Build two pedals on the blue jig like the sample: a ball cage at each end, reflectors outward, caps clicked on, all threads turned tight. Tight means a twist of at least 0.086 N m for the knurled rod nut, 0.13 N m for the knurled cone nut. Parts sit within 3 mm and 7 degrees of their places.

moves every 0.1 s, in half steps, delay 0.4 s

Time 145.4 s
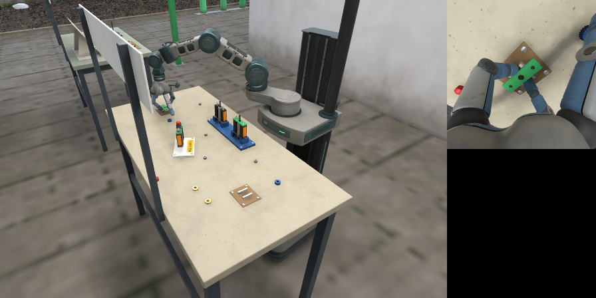C536 R410678597500600500415500447019t500479656i621500641m500518657r378500640e478590590

R500498500i493500505r505500504e503504506
R500486500i493500505r506500504
R504472499i493500504r503500502
R520458489i492500504r501500500
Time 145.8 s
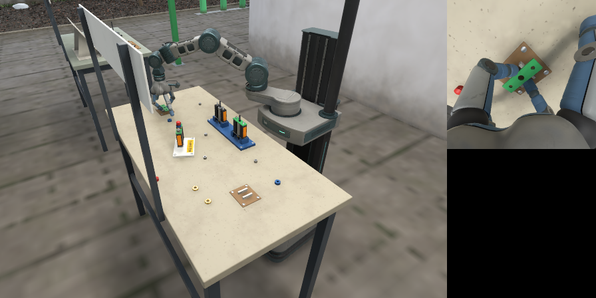C536 R410678597500600500415500447019t500480656i613500646m500518656r387500647e478590590

R541450477i493500504r501500500
R567442466i494500503r502500501
R586442456r506500503
R597446451i497500501r506500504
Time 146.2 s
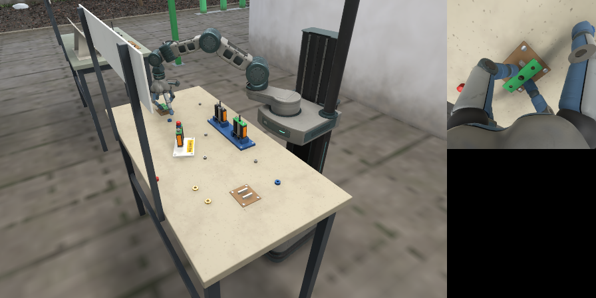C536 R411675597500600500415500447019t500480656i606500651m500518657r392500651e480589591

R603450448
R604452447r504500502
R606454445r500500499
R606458445e595468503
